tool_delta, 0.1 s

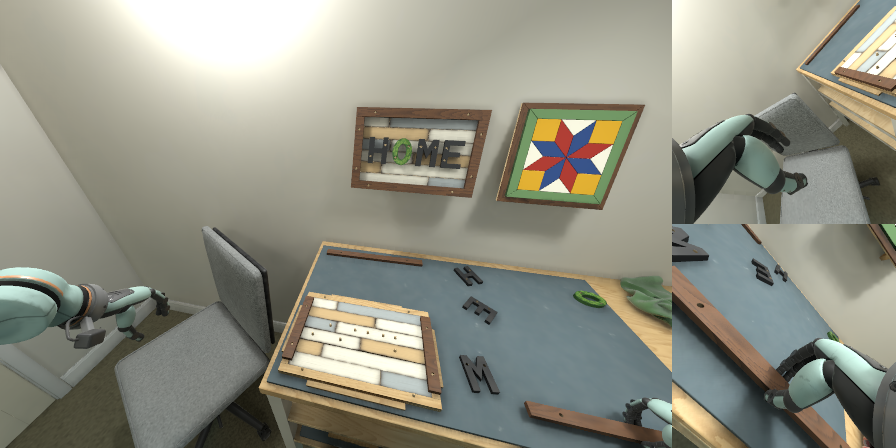R 586 575 154, 0 100 -1, 20 1 98, 21, tips 14 22 105, 17 55 106, 3 56 105. L -370 413 278, -1 100 0, -17 0 -98, 41, tips 13 -12 105, 18 -66 105, 3 -66 106. Base. Head 0 27. Camera 621, 0 54 84, 100 0 0

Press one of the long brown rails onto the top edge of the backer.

R499500486500500500485t501513497i500491498m500496498 L500500500500500500501i500500500 B500500500 E500500
